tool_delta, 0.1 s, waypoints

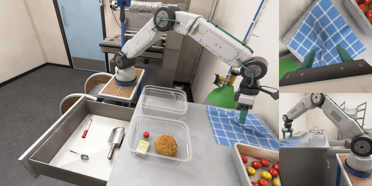R 493 402 435, 19 97 -17, -67 0 -74, 71. Camera 655, 3 56 83, 100 -5 0

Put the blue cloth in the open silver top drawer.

R497499546500500500500
